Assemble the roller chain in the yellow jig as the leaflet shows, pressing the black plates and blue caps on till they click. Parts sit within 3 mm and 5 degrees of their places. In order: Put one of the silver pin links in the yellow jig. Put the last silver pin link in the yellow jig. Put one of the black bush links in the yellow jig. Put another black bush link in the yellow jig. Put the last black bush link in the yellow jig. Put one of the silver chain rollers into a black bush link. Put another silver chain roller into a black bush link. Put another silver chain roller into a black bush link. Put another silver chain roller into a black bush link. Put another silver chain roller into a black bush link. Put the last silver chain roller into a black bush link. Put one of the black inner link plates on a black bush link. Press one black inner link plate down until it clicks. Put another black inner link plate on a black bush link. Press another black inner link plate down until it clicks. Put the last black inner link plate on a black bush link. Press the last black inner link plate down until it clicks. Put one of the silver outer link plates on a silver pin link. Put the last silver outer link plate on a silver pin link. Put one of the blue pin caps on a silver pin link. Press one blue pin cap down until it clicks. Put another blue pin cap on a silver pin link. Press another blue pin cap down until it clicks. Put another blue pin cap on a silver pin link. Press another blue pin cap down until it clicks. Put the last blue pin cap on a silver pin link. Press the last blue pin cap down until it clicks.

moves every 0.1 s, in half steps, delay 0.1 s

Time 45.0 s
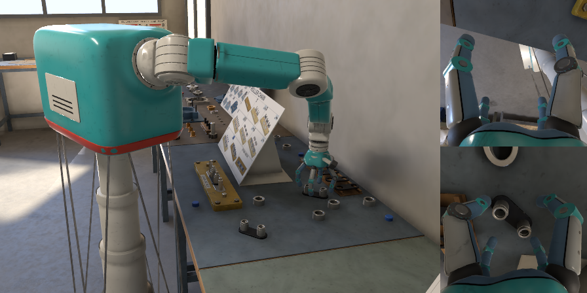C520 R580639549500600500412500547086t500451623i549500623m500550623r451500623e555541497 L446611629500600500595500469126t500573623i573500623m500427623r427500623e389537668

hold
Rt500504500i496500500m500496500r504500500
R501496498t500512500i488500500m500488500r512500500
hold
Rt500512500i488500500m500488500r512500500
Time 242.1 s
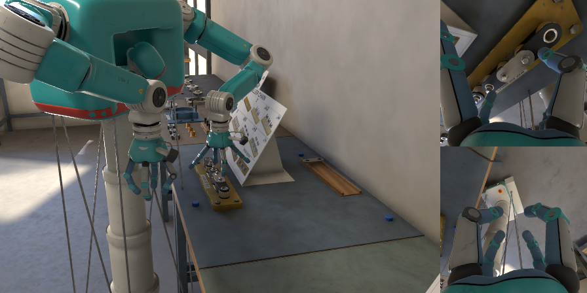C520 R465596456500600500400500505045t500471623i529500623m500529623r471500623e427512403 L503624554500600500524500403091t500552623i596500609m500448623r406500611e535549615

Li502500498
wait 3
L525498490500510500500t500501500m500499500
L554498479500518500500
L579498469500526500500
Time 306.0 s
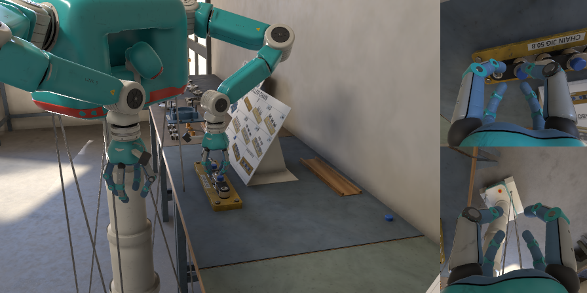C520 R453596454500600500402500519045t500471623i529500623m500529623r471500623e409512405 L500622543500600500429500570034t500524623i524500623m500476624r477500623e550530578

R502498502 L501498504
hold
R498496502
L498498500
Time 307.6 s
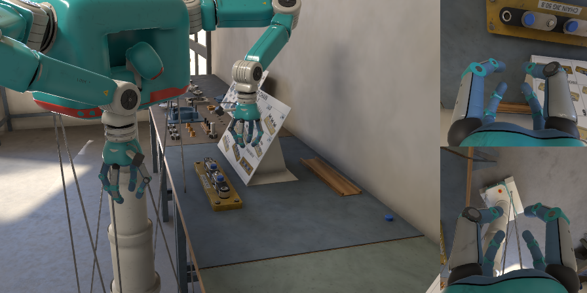C520 R452596453500600500402500521045t500471623i529500623m500529623r471500623e406512406 L525598547500600500408500538035t500524623i525500623m500476624r475500623e556505599

L576426520502464498500
L574428528500462500500e478450565
L572432540500460500500
L567440555500460500500
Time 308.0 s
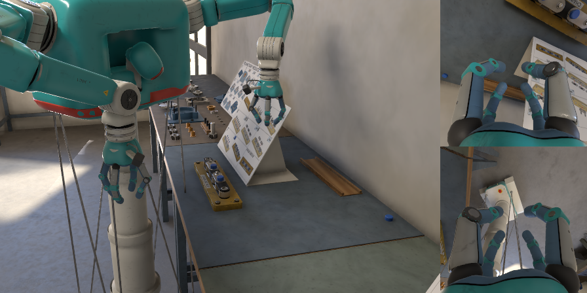C520 R452596453500600500402500521045t500471623i529500623m500529623r471500623e406512406 L542582552500600500401500511035t500524623i525500623m500476624r475500623e552493614

L562450571500460500500
L554460583502460498500
L546468590502462498500
L539476597500462500500
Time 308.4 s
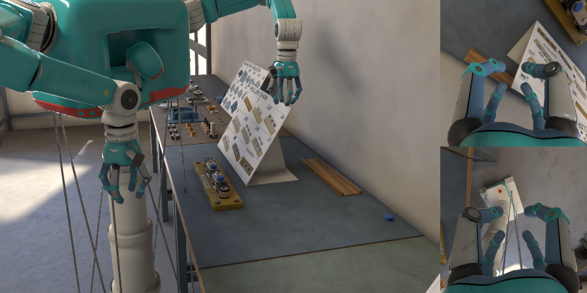C520 R452596453500600500402500521045t500471623i529500623m500529623r471500623e406512406 L555571566500600500402500480035t500524623i525500623m500476624r475500623e544488631

L534482600500464500500
L534482602502464500500
L534484600502464500500
L532488600500462498500
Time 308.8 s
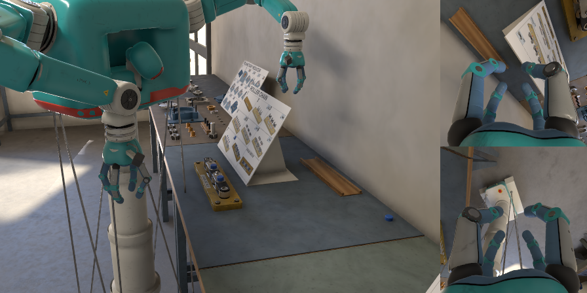C520 R452596453500600500402500521045t500471623i529500623m500529623r471500623e406512406 L563567588500600500411500454035t500524623i525500623m500476624r475500623e531487647

L531494604500462498500
L525506604500460500500
L518522601502460500500e462508529
L509540595502460500500e472508521
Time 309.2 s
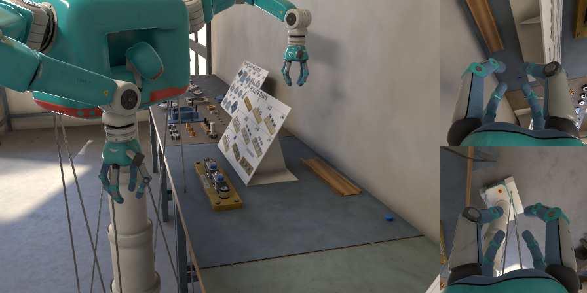C520 R451596453500600500402500521045t500471623i529500623m500529623r471500623e406512406 L570566611500600500429500430035t500524623i525500623m500476624r475500623e520487656

L502554588500460500500
L494568584500460500500
L490574575500462498500
L485576570502464498500
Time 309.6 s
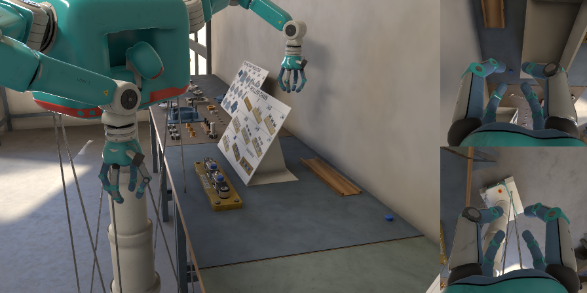C520 R452596453500600500402500521045t500471623i529500623m500529623r471500623e406512406 L570578630499600500454499411035t500524623i525500623m500476624r475500623e515488660

L485578568502464498500
L485580568500464500500
L485578568500466500500
L485578568500466500500
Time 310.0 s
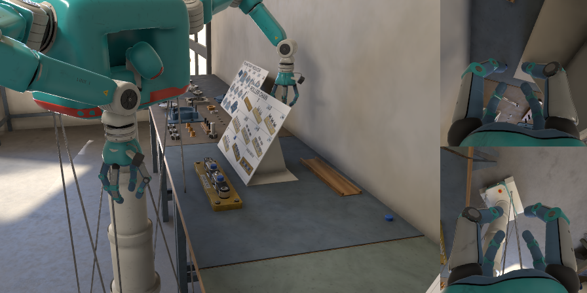C520 R451596453500600500402500521045t500471623i529500623m500529623r471500623e406512406 L567596646500600500480500402035t500524623i525500623m500476624r475500623e520490657

L485578568500464498500e543540480
L487582567502466498500e538556483
L484590566500466500500e536574484
L486590554500472500500
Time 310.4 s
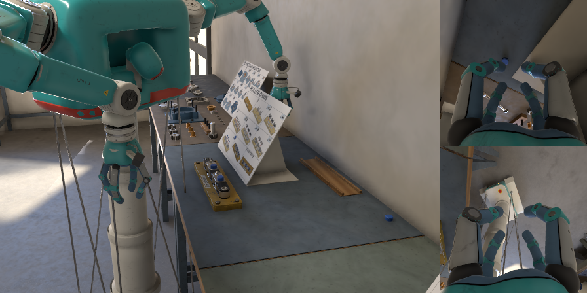C520 R451596453500600500402500521045t500471623i529500623m500529623r471500623e406512406 L565614660500600500505500400035t500524623i525500623m500476624r475500623e529498653

L491582539500480498500
L492570523500488498500
L494556511500494500500
L497530504
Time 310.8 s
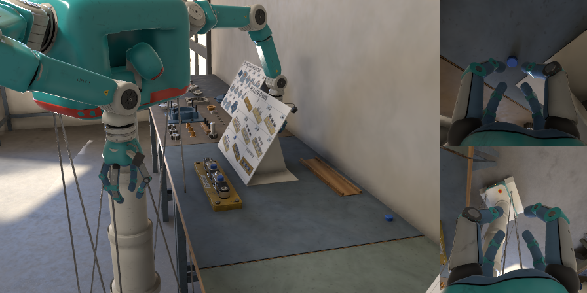C520 R452596453500600500402500521045t500471623i529500623m500529623r471500623e406512406 L562633669500600500521500402035t500524623i525500623m500476624r475500623e533515651

L498508500
hold
hold
L504512501
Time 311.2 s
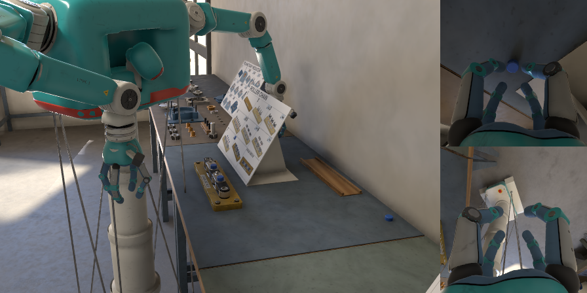C520 R452596453500600500402500521045t500471623i529500623m500529623r471500623e406512406 L562637669500600500522500402035t500524623i525500623m500476624r475500623e533520650

L506526499
L502532498
L500528500502500498500
L498516500
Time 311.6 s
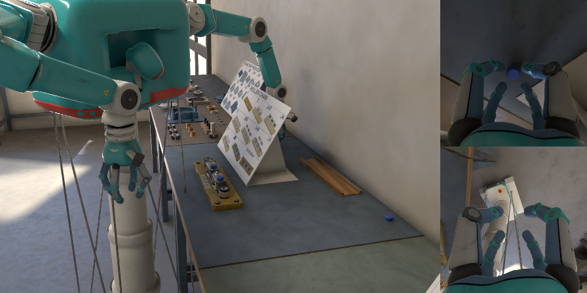C520 R452596453500600500402500521045t500471623i529500623m500529623r471500623e406512406 L563642669500600500522500402035t500524623i525500623m500476624r475500623e533525649

L500504500500500500500
hold
Lt500497500i496500500m500505499r503500500
Lt500489500i489500500m500512499r511500500
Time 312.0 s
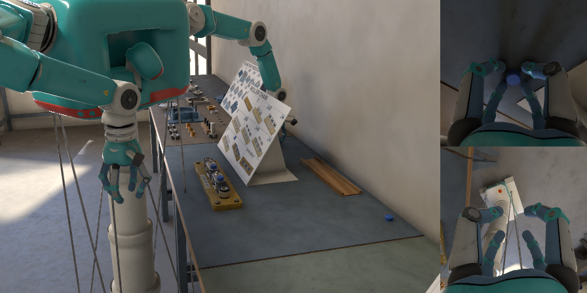C520 R451596453500600500402500521045t500471623i529500623m500529623r471500623e406512406 L563644669500600500522500402035t500524623i525500623m500476623r475500623e533528648

Li489500500r511500500
Li493500500m500505500r510500500
Lt500499500i495500500m500501500r505500500
Lt500496498i493500497m500508497r506500497
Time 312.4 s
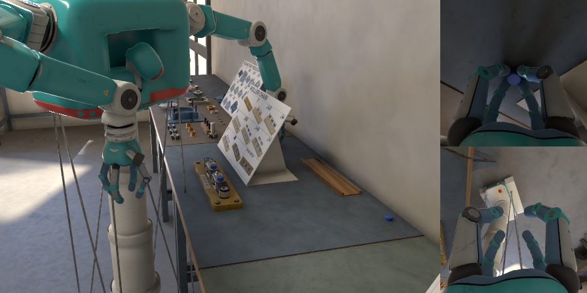C520 R451596453500600500402500521045t500471623i529500623m500529623r471500623e406512406 L563644669500600500522500402019t500516623i516500623m500484624r483500624e533528648

Lt500487493i481500489m500520489r518500489
Lt500480487i472500480m500530479r528500480
Lt500478486i471500479m500530478r529500479
Lt500479487
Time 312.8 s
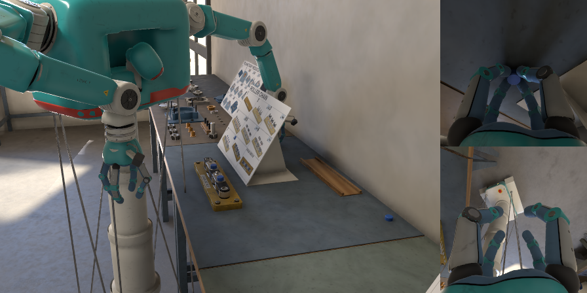C520 R452596453500600500402500521045t500471623i529500623m500529623r471500623e406512406 L563644669500600500522500402016t500515623i514500623m500485623r485500623e533528648

hold
hold
L500468502
L500436498
L504410489
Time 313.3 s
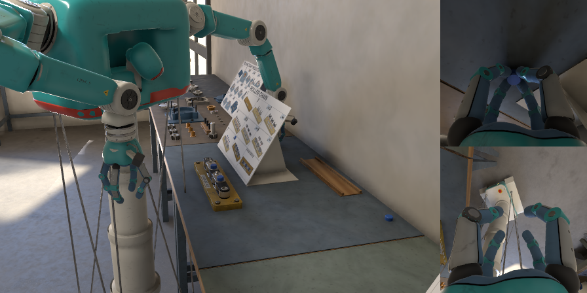C520 R452596453500600500402500521045t500471623i529500623m500529623r471500623e406512406 L563642669500600500522500402016t500514622i514500622m500486622r485500622e533525649

L507400475500504500500
L510402457500506500500
L511410441498506500500
L516418428498508502500
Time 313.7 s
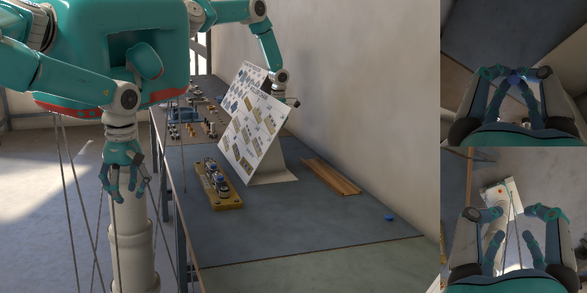C520 R452596453500600500402500521045t500471623i529500623m500529623r471500623e406512406 L565622663500600501519501402016t500514622i514500622m500486622r485500622e532504651

L519424418500510502500
L522430417500510500500
L524430415500510500500
L522430417500512500500
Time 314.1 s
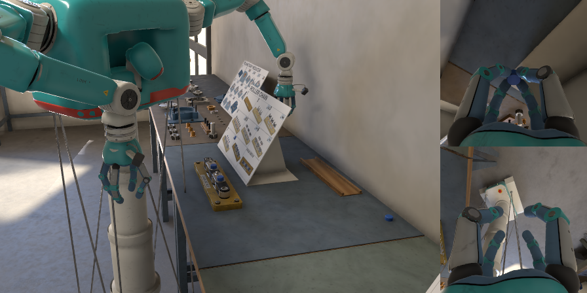C520 R451596453500600500402500521045t500471623i529500623m500529623r471500623e406512406 L569605646500600500513500401016t500514622i514500622m500486622r485500622e526493654

L518430416500512500500
L510430414500510500500
L504428413500510500500
L494430415500510500500
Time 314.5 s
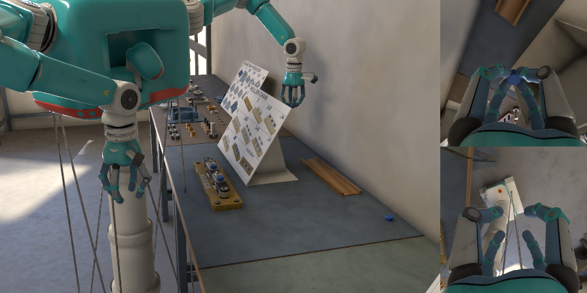C520 R452596453500600500402500521045t500471623i529500623m500529623r471500623e406512406 L573590627501600501504501400016t500514622i514500622m500486622r485500622e524490654

L484432414498512502500
L471434415498512502500
L463436416500512500500
L455444416500510500500
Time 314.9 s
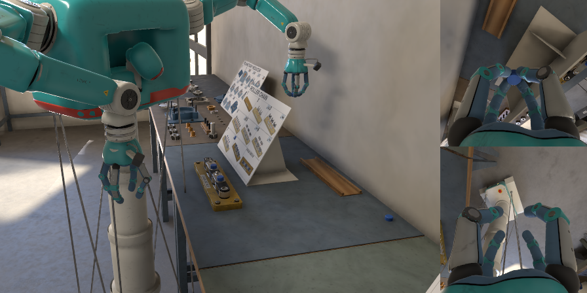C520 R452596453500600500402500521045t500471623i529500623m500529623r471500623e406512406 L570575609500600500496500400016t500514622i514500622m500486622r485500622e524488654

L447456415500510502500
L441474412500512502500
L437494411500512500500
L437514415498512500500
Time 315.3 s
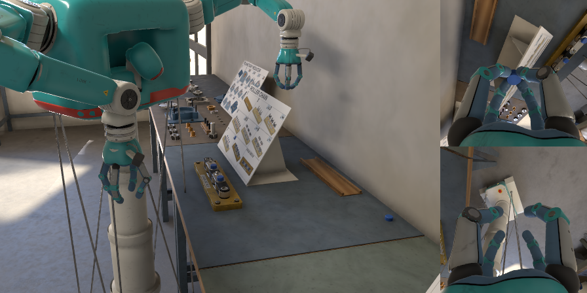C520 R451596453500600500402500521045t500471623i529500623m500529623r471500623e406512406 L559566590500600501487501401016t500514622i514500622m500486622r485500622e528488650

L436530419498512502500
L437546423500512502500
L438554427500512500500
L437560433500510500500
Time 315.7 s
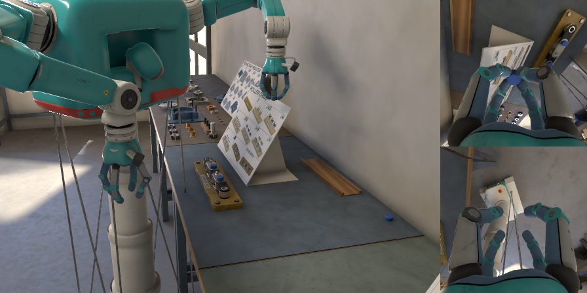C520 R451596453500600500402500521045t500471623i529500623m500529623r471500623e406512406 L546572571500600501478501402016t500514622i514500622m500486622r485500622e541491638

L436564441500510500500e551544414
L432570453500512500500e543550414
L429574466498512500500
L426578484498512500500
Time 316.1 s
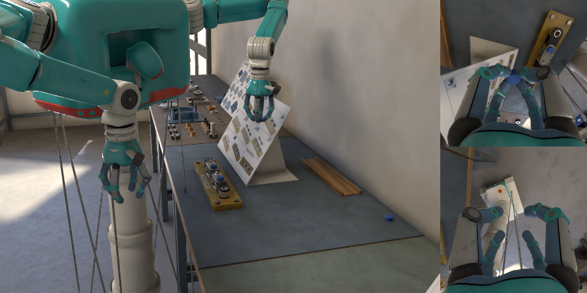C520 R452596453500600500402500521045t500471623i529500623m500529623r471500623e406512406 L532587557501600501470501405016t500514622i514500622m500486622r485500622e552501619

L427580498500512500500
L429580509500510500500
L429582519500510500500
L430582524498510500500e488586475
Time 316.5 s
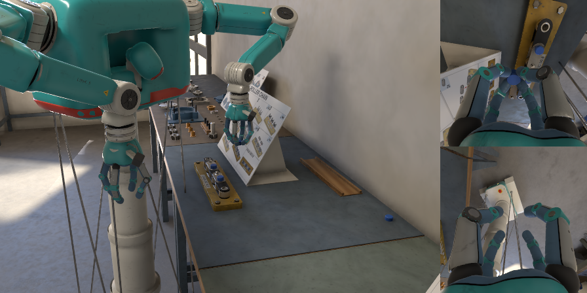C520 R452596453500600500402500521045t500471623i529500623m500529623r471500623e406512406 L516605556501600501462501408016t500514622i514500622m500486622r485500622e555519607

L435578522498510500500
L452568517500508500500
L470556511500506500500
L487532506
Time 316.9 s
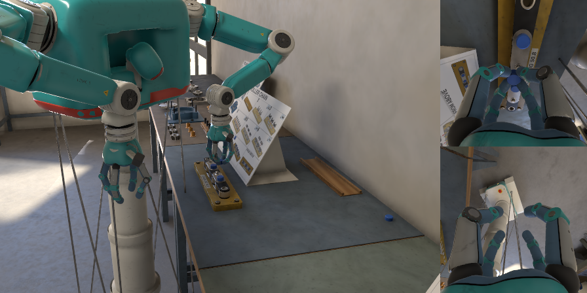C520 R452596453500600500402500521045t500471623i529500623m500529623r471500623e406512406 L503623560501600500455500411016t500514622i514500622m500486622r485500622e552537602

L496508501
hold
hold
L500504502t500482489i475500483m500526483r525500484
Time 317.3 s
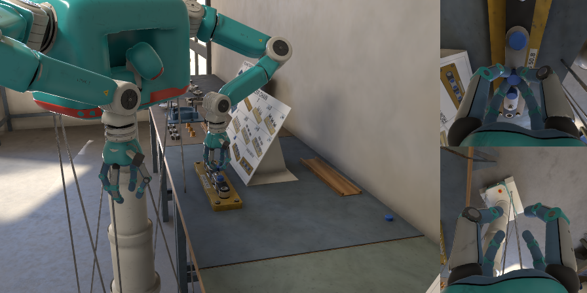C520 R452596453500600500402500521045t500471623i529500623m500529623r471500623e406512406 L501627560501600500454500411016t500514622i514500622m500486622r485500622e550541602

L500512502t500486492i480500488m500521487r520500488
L498512500t500489494i484500491m500517491r516500492
L498510500t500491496i487500494m500514493r513500494
L500506500t500492496i489500494m500512494r511500495
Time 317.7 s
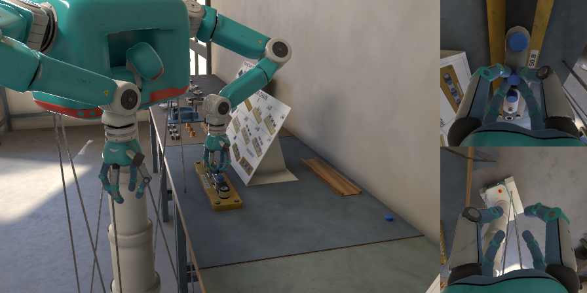C520 R452596453500600500402500521045t500471623i529500623m500529623r471500623e406512406 L501629560500600500454500411016t500515622i514500622m500485623r485500622e550542602

Lt500493497i491500496m500511495r509500496
Lt500494497i492500496m500510496r508500496
Li493500496m500509496
Lt500496498i495500497m500507497r506500497
Lt500499499i498500499m500502499r502500499
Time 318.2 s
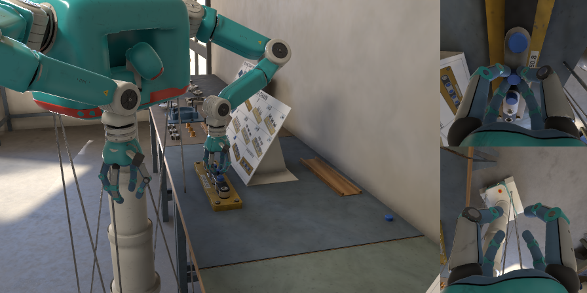C520 R451596453500600500402500521045t500471623i529500623m500529623r471500623e406512406 L501630560500600500454500411018t500516623i515500622m500485623r484500623e549543602

Lt500501500i501500500m500499500r499500500
Lt500502500i502500500m500498500r498500500
Lt500503500i503500500m500497500r497500500
Lt500504500i504500500m500496500r496500500
Lt500505500i506500500m500494500r494500500
Lt500504500
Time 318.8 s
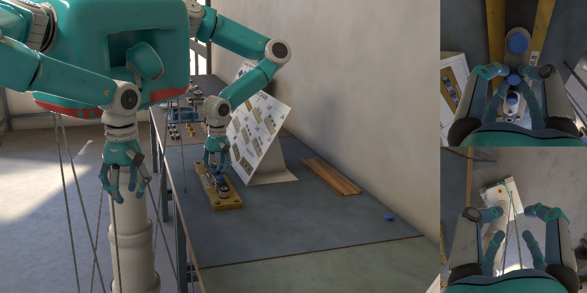C520 R452596453500600500402500521045t500471623i529500623m500529623r471500623e406512406 L501630560501600500454500411024t500519623i518500623m500482623r481500623e549543602

L498498502t500503500r497500500
Li502500501m500498500
hold
L498488500
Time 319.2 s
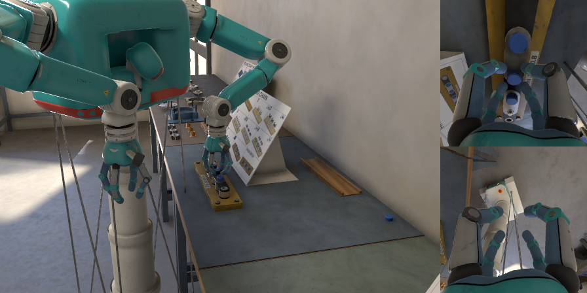C520 R452596453500600500402500521045t500471623i529500623m500529623r471500623e406512406 L501630560501600500454500411033t500523623i523500623m500477623r476500623e549543602

L498478500
L497476495
L494482491
L489490484
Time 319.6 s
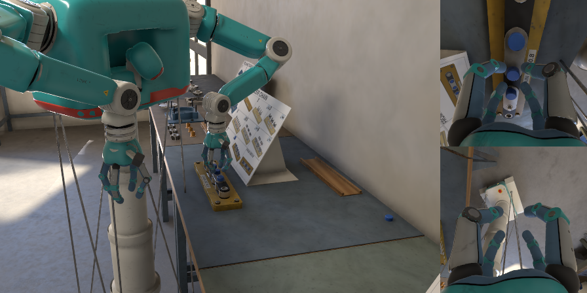C520 R452596453500600500402500521045t500471623i529500623m500529623r471500623e406512406 L501627559501600500454500411034t500523623i523500623m500476623r476500623e550541602

L486496479500500502500
L491500484
L496504491
L496510497
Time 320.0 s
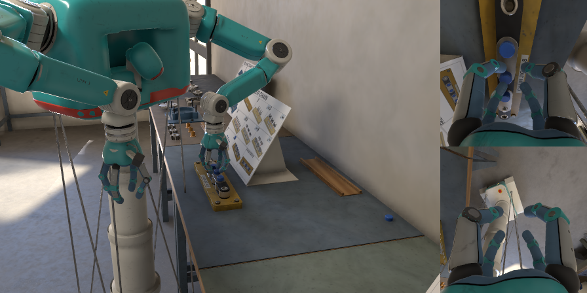C520 R452596453500600500402500521045t500471623i529500623m500529623r471500623e406512406 L499626556500600500454500411034t500524623i523500623m500476623r476500623e550543598

L498512502e497506493
L498514502
L498518500
L498524500m500498503
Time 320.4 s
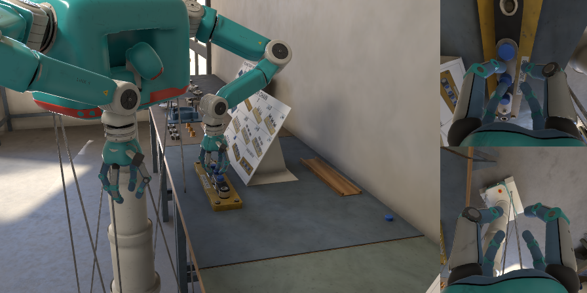C520 R451596453500600500402500521045t500471623i529500623m500529623r471500623e406512406 L499628556500600501454501411033t500524623i523500623m500477621r476500623e549543597

L498526500
Lm500497505
L496522497m500496507
Lm500496508
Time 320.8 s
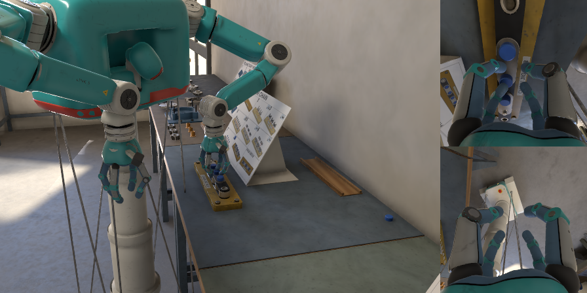C520 R451596453500600500402500521045t500471623i529500623m500529623r471500623e406512406 L499629556501600502454502411032t500524623i523500623m500478618r476500623e549544596

Lm500495509
L497518495m500494509
L497502495m500493509
L503482493m500493509
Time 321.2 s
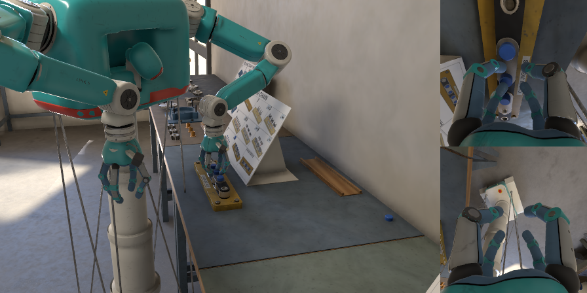C520 R451596453500600500402500521045t500471623i529500623m500529623r471500623e406512406 L499628556501600502454502411032t500524623i523500623m500478621r476500623e549544596

L529468485m500493506
L556456474m500497501
L569456466m500503496e522432502
L574462461m500505495e518436499
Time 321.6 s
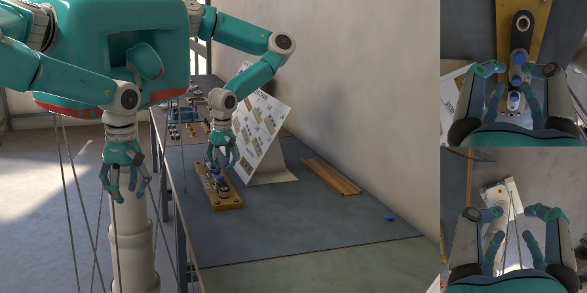C520 R452596453500600500402500521045t500471623i529500623m500529623r471500623e406512406 L507621551500600500454500411039t500524623i523500623m500472628r476500623e552537597

L574466461e513446498
L574468465e510452500
L560474471
L541480479
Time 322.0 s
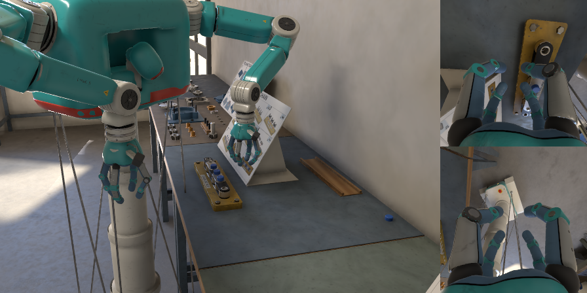C520 R452596453500600500402500521045t500471623i529500623m500529623r471500623e406512406 L523614543499600500454500411034t500523623i523500623m500476623r476500623e555524597

L520488490
hold
hold
hold
hold
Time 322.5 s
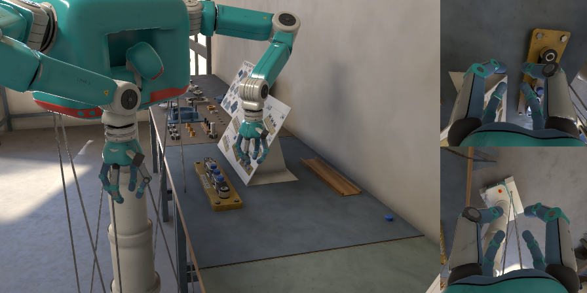C520 R452596453500600500402500521045t500471623i529500623m500529623r471500623e406512406 L527612541499600500454500411034t500523623i523500623m500476623r476500623e556521597

hold
L498500502
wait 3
B500500501
B500500505
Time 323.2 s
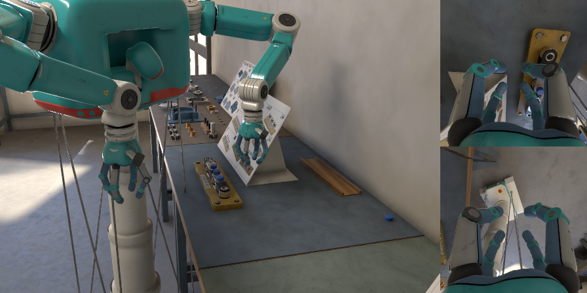C520 R452596453500600500402500521045t500471623i529500623m500529623r471500623e406512406 L527613541499600500454500411034t500523623i523500623m500476623r476500623e556521596

B500500512
B500500520
B499501526
B499502531
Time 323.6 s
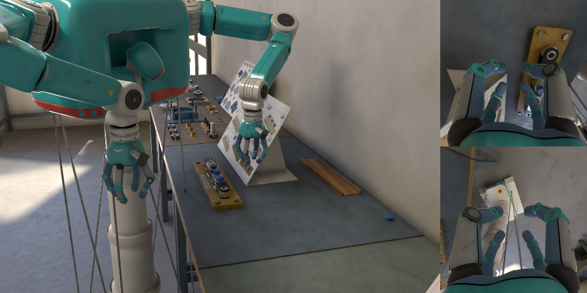C520 R454596453500600500402500518045t500471623i529500623m500529623r471500623e410512405 L527613544499600500457500410034t500523623i523500623m500476623r476500623e554521600

R500498502 B499503536
R502498501 L499498502 B499504541
B499505546
B499506552
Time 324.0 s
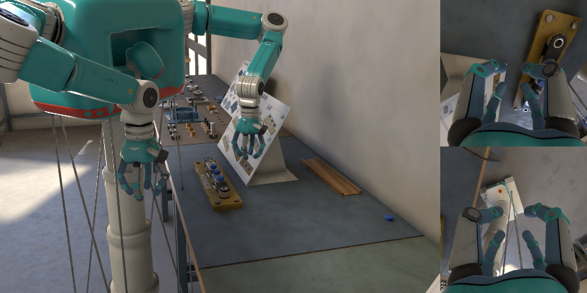C520 R462596456500600500400500508045t500471623i529500623m500529623r471500623e423512403 L526613554500600500466500406034t500523623i523500623m500476623r476500623e547521612

B499507556
B499509560
R502498501 L502498501500498500500 B498511564
B498512568
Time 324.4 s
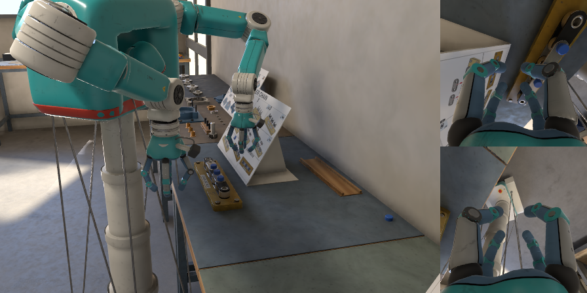C520 R476596461500600500400500491045t500471623i529500623m500529623r471500623e446512403 L522612568500600500482500402034t500523623i523500623m500476623r476500623e533521629

L499498502 B498515571
B497517573
B497519574
R499498502 B497522578
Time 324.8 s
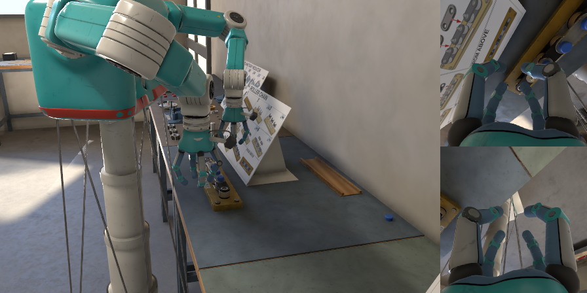C520 R492596472500600500404500470045t500471623i529500623m500529623r471500623e475512408 L514613586500600500505500400034t500523623i523500623m500476623r476500623e512521648

B497525576
B496527574
B496530576
B496533580
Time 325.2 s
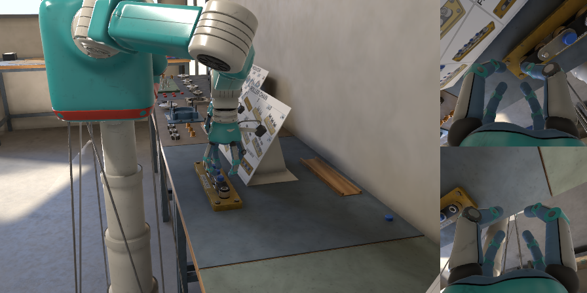C520 R508596487500600500415500448045t500471623i529500623m500529623r471500623e507512421 L501613604500600500529500404034t500523623i523500623m500476623r476500623e484521663

B496536578
R502498504 B496539571
B496541576
B497544579
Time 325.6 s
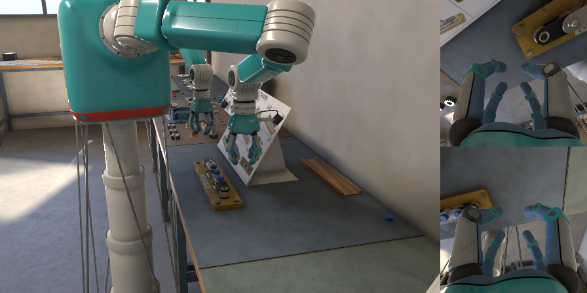C520 R520596506500600500430500428045t500471623i529500623m500529623r471500623e535512442 L485613617500600499551500414034t500523623i523500623m500476623r476500623e453521670

L499498503 B498547579
B500549586
B502551589
B506553572
